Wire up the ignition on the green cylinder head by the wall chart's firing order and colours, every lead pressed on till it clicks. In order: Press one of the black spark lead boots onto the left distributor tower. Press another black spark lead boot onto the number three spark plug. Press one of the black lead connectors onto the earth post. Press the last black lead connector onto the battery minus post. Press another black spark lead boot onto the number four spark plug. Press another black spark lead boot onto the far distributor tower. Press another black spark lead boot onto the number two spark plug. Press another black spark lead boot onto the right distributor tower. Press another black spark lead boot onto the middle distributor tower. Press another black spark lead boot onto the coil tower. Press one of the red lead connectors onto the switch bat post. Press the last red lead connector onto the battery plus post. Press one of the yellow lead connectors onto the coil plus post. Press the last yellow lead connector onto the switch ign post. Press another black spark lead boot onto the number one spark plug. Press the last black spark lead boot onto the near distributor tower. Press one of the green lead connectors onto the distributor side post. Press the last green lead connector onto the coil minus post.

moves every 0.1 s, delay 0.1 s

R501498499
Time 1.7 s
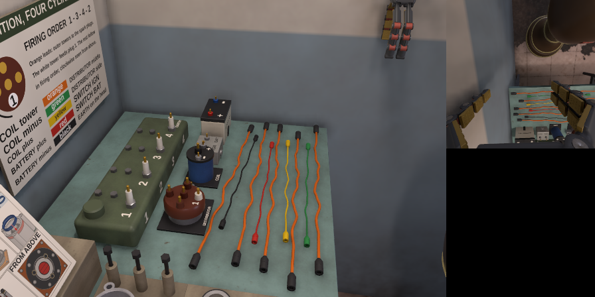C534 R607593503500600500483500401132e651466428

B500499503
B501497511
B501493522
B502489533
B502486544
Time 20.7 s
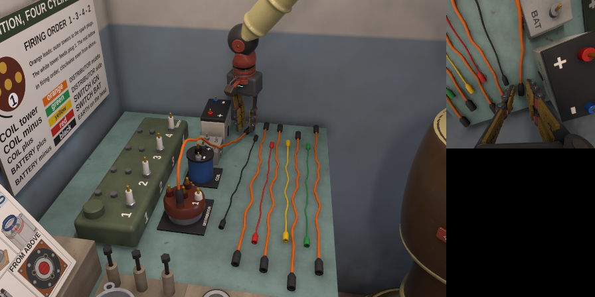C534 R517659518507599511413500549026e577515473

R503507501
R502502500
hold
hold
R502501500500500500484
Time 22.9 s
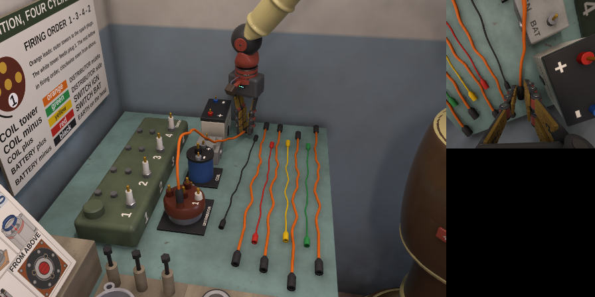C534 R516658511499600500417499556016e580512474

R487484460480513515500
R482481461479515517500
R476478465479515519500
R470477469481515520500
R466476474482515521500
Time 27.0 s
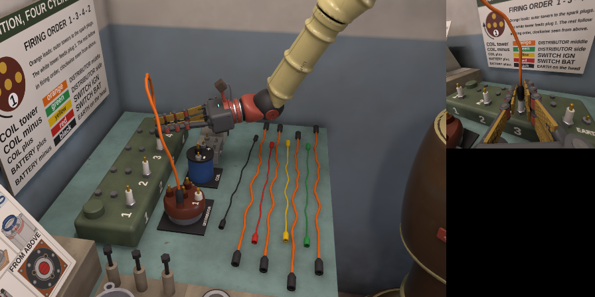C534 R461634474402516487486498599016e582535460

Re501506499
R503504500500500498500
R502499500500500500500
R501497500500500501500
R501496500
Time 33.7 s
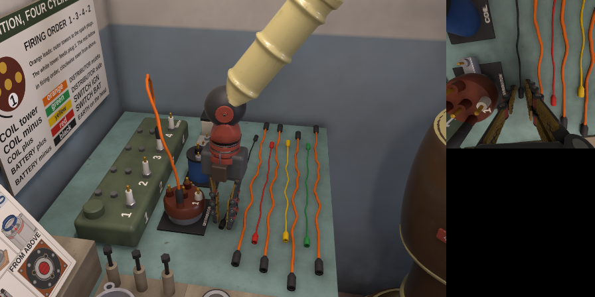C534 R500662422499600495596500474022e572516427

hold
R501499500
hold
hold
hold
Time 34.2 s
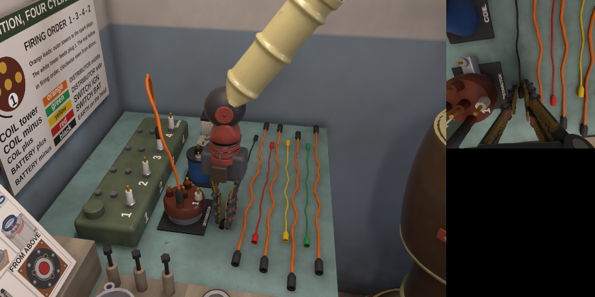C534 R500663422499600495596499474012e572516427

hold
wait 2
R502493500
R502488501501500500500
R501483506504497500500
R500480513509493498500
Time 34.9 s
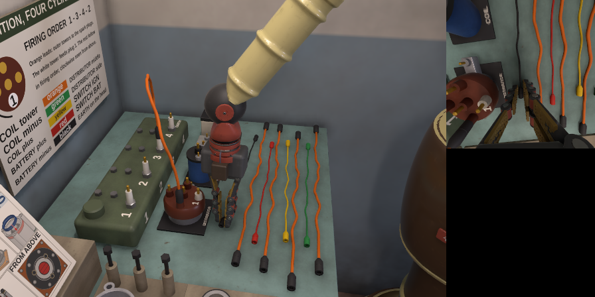C534 R500661422499600495596500474012e573514427

R498476521514488497500
R496474527519485497500
R494471532522483498500
R492468534523482500500
R490468536524482501500
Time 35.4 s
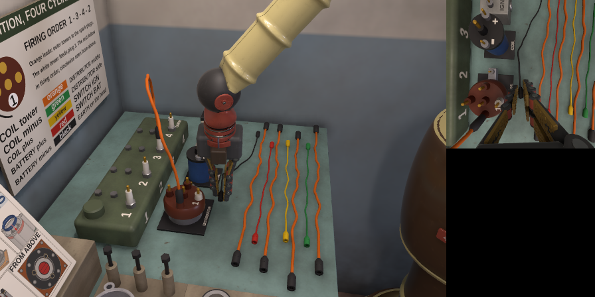C534 R498649434501598521600500496012e575510424

R489469537524482502500
R488472539524483504500
R487474542523483506500
R487478545523484507500e503502502
R486482547522484508500
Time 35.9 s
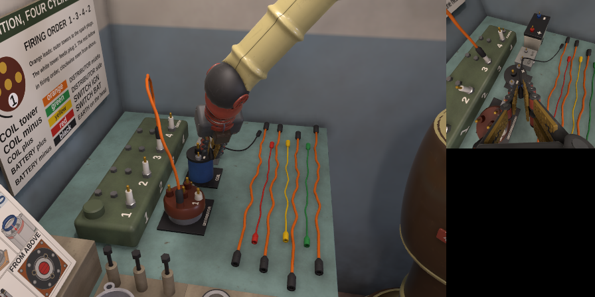C534 R491635454484581556596500528012e580506422

R484486548522484510500
R484491549521484511500
R483494549520484512500
R481497549519484512500
R479501547518484513500
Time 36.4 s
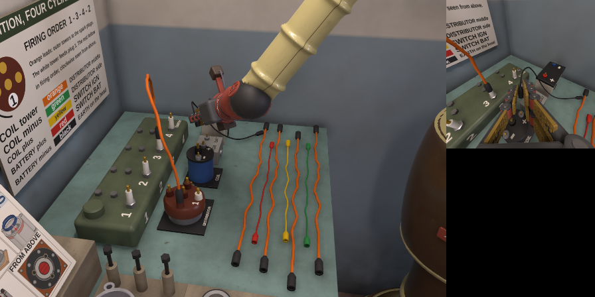C534 R482629480455552573585499553012e582513429

R478504544516483514500
R480506539515483515500
R481507534513483515500
R484510526510485512500
R486512520507489509500
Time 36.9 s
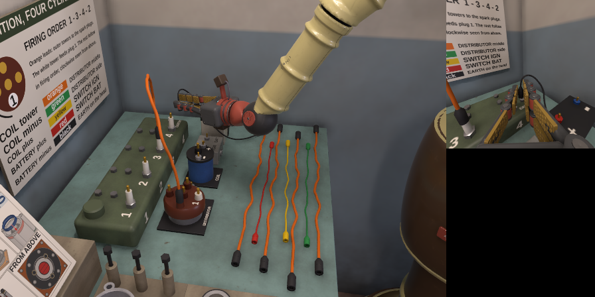C534 R470631502427518565566499575012e581533444

R490513514504493506500
R492511509
R495508505501499501500
R498505503
R500502502
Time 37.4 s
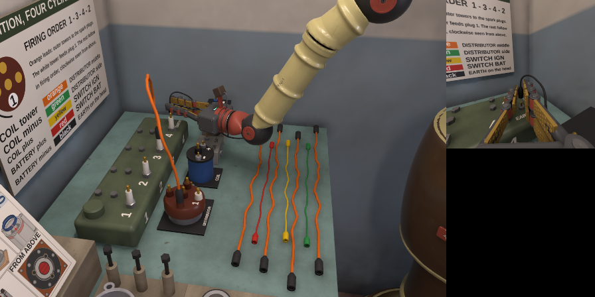C534 R464638509419506558558499582012e577547452

R500499501
hold
hold
hold
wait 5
R501502500501500500500
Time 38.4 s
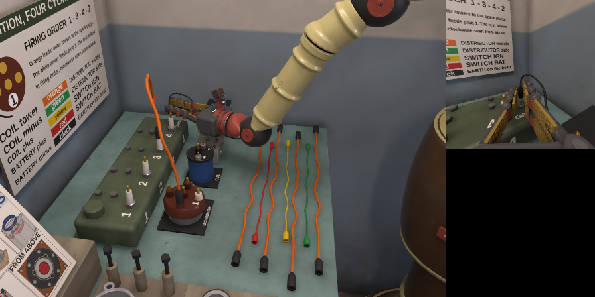C534 R463639510419506558558499582012e577548453

R501506500
R501507499501500499500
R501504499500500499500
R502502500498500497500
R502503500497499496500
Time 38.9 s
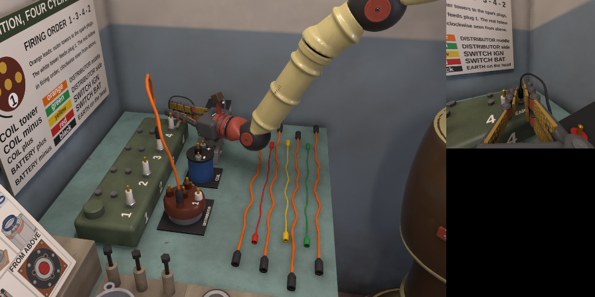C534 R463642510419507558558498582012e576550453

R503505500497500496500
R503507499497500497500
R504510499498500497500
R504510499
R504510499
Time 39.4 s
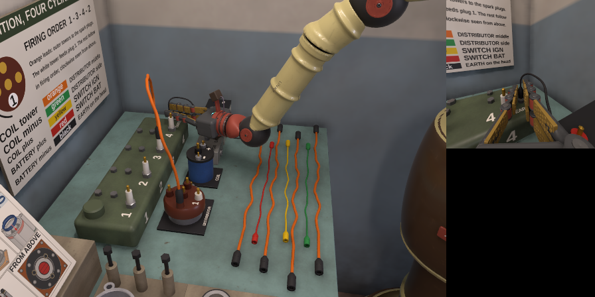C534 R463643510419512557557498582012e576548453

hold
R503505499
R502499499500500500500
R502498500
R501496500
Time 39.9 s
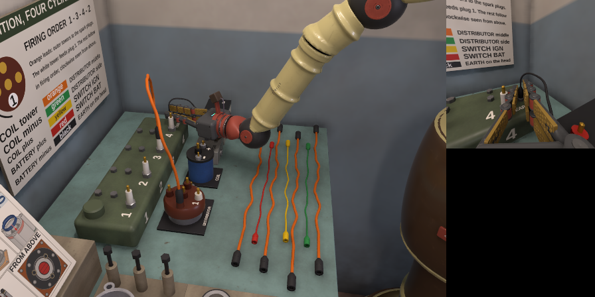C534 R463644510419511557557498582012e576549453

hold
hold
hold
R501498500
R502500499500500500510
R502500499500500500506
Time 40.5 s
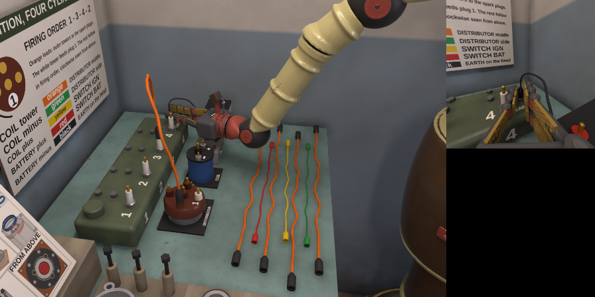C534 R463644510419512557557498582012e576549453

hold
hold
hold
R501500499
R501500498
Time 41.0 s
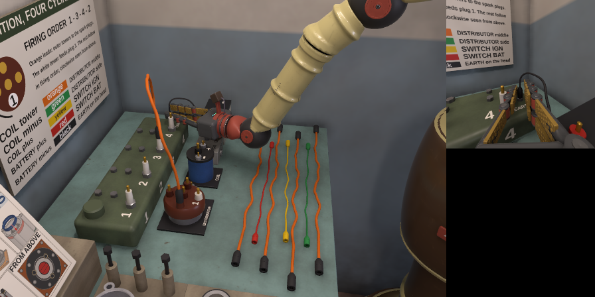C534 R464644510419512557557498582017e576549453

R505498496
R509496493
R514490490499501499500
R518483489499502498500
R519470495497505496500
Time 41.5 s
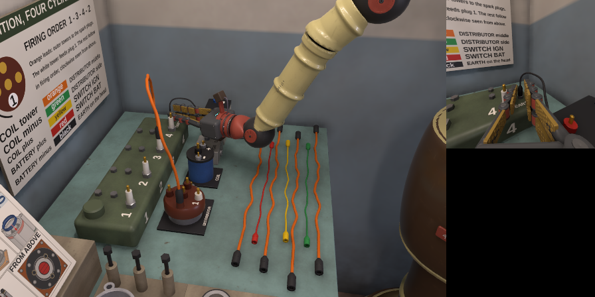C534 R467643508419513558558498582018e577546452

R519462501495507494504
R520452504493509492500
R524447504492511491500
R527443504491513490500
R529444504489514490500
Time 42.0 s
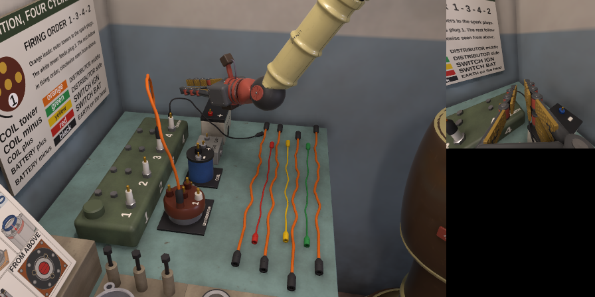C534 R478620508431529566569498572018e587521447

R531450503488515489500
R533460501487515489500
R535480497486515490500
R536498494485515491500
R538519489482516490500
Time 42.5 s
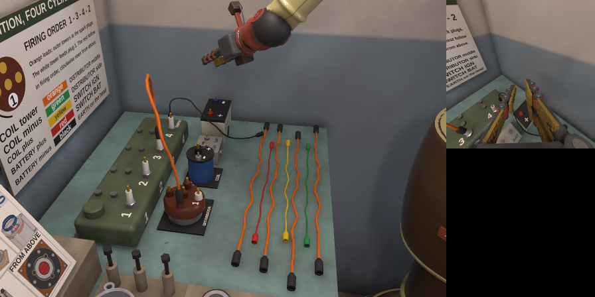C534 R494602508456555571585499553022e599493442

R538532486479517490500
R538538484475517489500
R537537483472518489500
R534534481471517491500
R532532480471517493500
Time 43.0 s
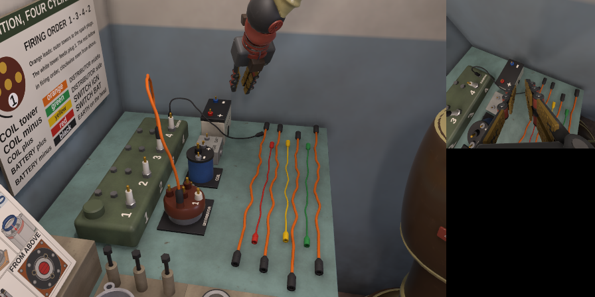C534 R513619501487586549597500525022e595486445

R527524482473515495500
R522518485477512497500
R515513489483508499500
R511512493489505499500
R506509496494503500500
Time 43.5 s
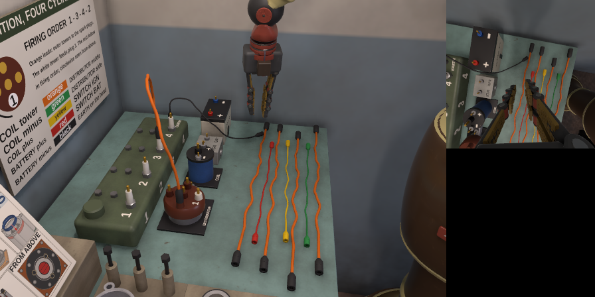C534 R524631493500599514600500504022e592486454

R503507498
R502503499499500500500
R502501500
hold
hold
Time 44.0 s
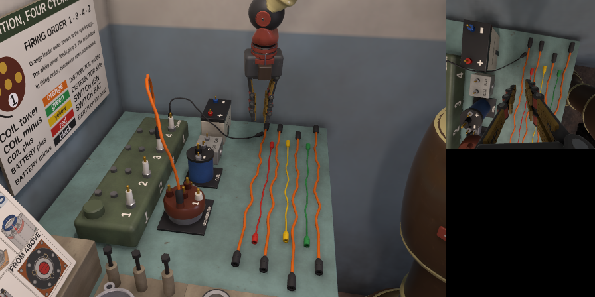C534 R524634492500599510600499502022e591488457

hold
R501501503500501500500
R501505507500504500500
R502506508499513500500
R502505507499523501500
R503504506498534501500
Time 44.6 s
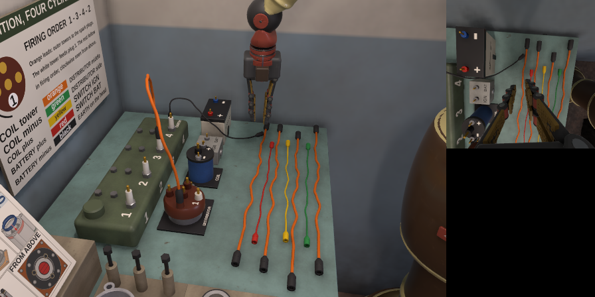C534 R524636495502600509599499489022e589490459

R503504506498543501500
R502504507498548502500
R502505507498549502500
R502505508499549502500
R502505507499549502500
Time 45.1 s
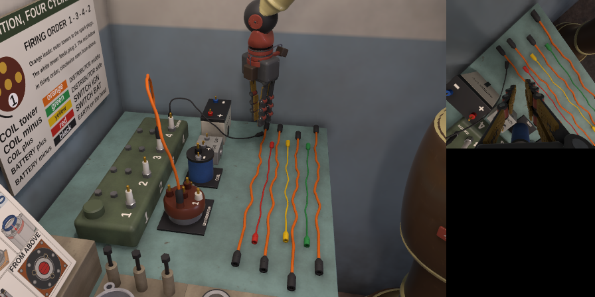C534 R525640499504600503560500420022e587494463

R502505507499549501500
R501504508500550501500
R500505508500550502500
R500505508500549502500
R501505508500549501500
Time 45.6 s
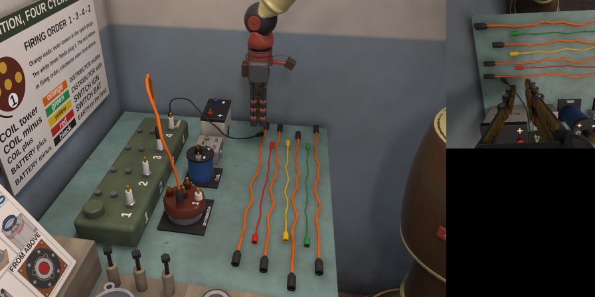C534 R525643503503600499474500403022e586497467

R501505508501550501500
R501505508501550501500
R501504509501549501500
R501505509500549501500
R501505509500549500500
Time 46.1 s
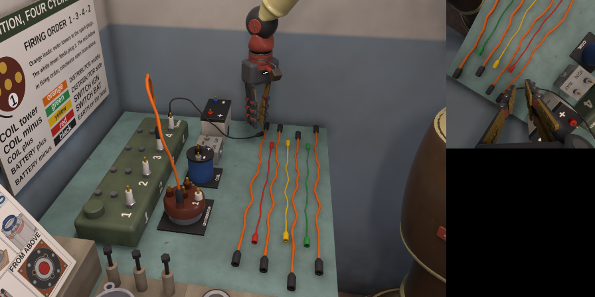C534 R525647507501600499408500461022e586500471

R501505509501550500500
R501504509501549500500
R502503508501548500500
R502503508501546500500
R502503507501539500500
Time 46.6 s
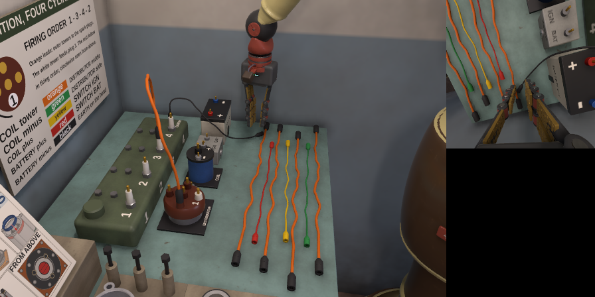C534 R525650512501600500412501548022e585503474

R501503506501532500500
R501503505501524501500
R502504504500517501500
R502505502500509500500
R502505501
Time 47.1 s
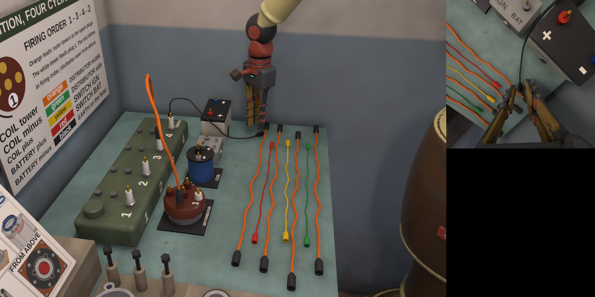C534 R525653515501600500444500583022e584505476

R501504499
hold
hold
R502498500
hold
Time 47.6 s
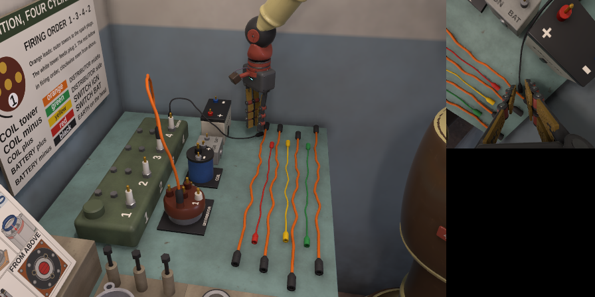C534 R525655515501600500445500583022e583507476

hold
R502500500500500501497
R502502501
R502506500
R501508500
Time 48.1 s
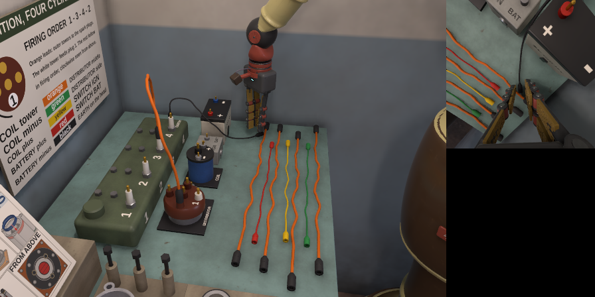C534 R525656515500600500445500583022e583507476

R501510500
R501509500
R502507499
R501504500
R500502501
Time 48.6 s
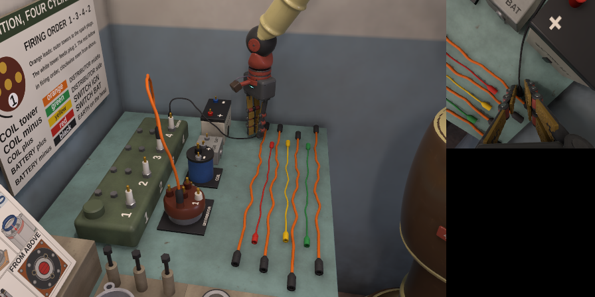C534 R525661515500600500445500583019e581511478

R500502503
R499502503501500499500
R499501503502500498500
hold
hold
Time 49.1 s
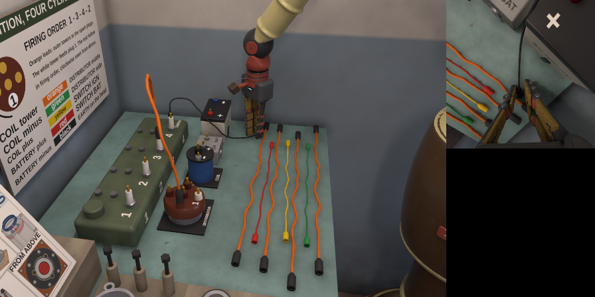C534 R524663517502600502445500583019e580513478

hold
R501499500500500500491
R501499500500500500491
R501499500500500500491
hold
hold
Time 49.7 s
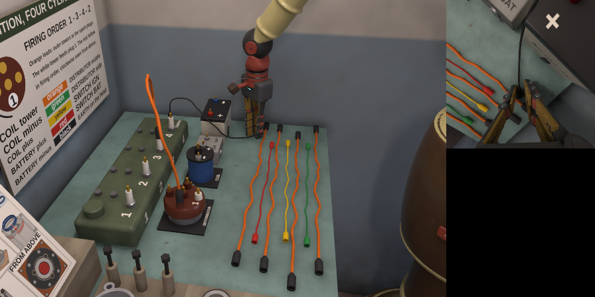C534 R524663517502600502445500583019e580513478

R501499500500500500491
hold
hold
hold
hold
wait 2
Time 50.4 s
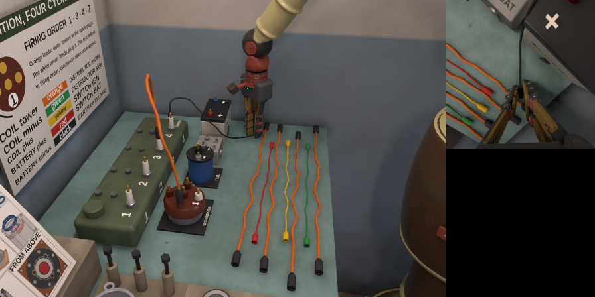C534 R524663517502600502445500583012e579513478

R502494499
R501489499
R499486497497502504500
R497486494494505509500
R494485491491508515500
R491483490489510519500
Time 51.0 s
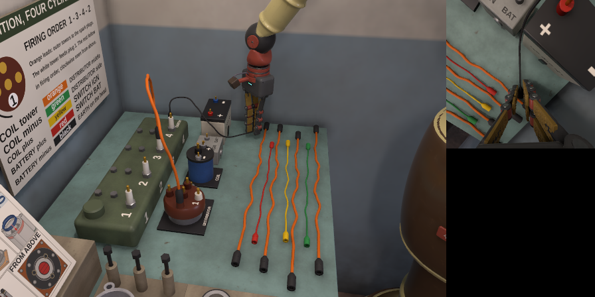C534 R523659515497600498448500585012e583509478

R488480490489513522500
R486477491489515523500
R486474494490515524500
R485472497492515524500
R484471502493516525500
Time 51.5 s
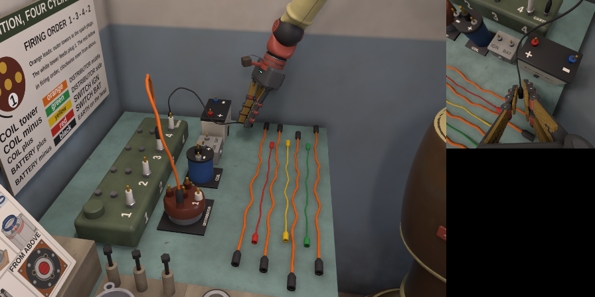C534 R516647510454588486471500596012e598503477

R482470507495516526500
R482472512496514528500
R483476516498513528500
R484482520499513529500
R485485523501514529500
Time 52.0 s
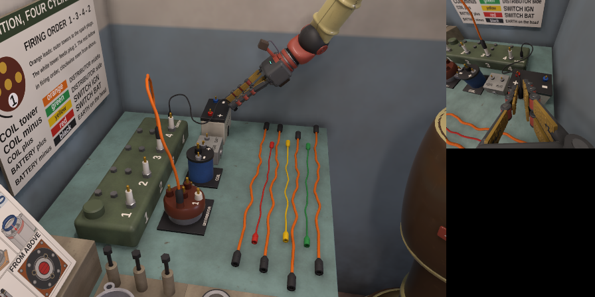C534 R507635514421561495494500600012e608510474

R488489524502513528500
R491491523503512526500
R494494519503511522500
R496495516503510518500
R496497512503507514500
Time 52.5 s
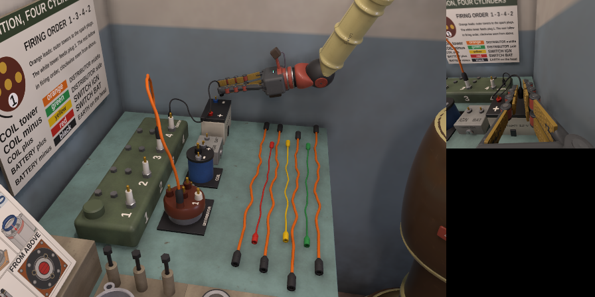C534 R500631526403519515516499599012e608529475

R496500509502505510500
R496502505501503505500
R497502502
R499501500
R500500500
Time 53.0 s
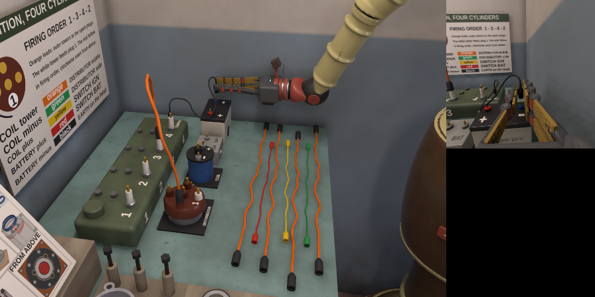C534 R497632530403505524524499597012e604539477

hold
R501498500
hold
hold
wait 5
R501502499501500501500
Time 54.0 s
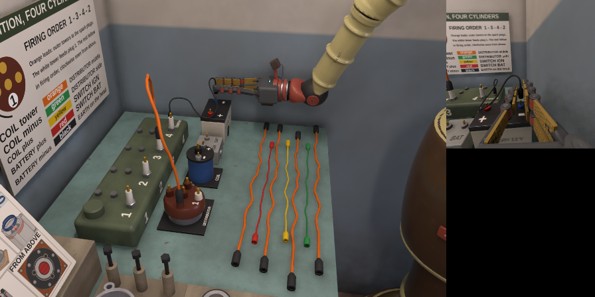C534 R497632530403505524524499597012e604539477

R501505499
R501506499
R501504500
R502503500
R502503499
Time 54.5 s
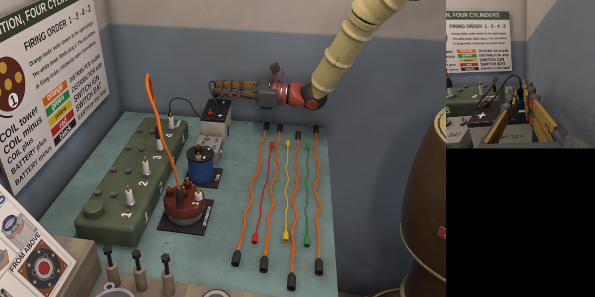C534 R497635530403504523523498597012e603542478

R502505499
R503507499499500498500
R503509499
R504510498
R504510498
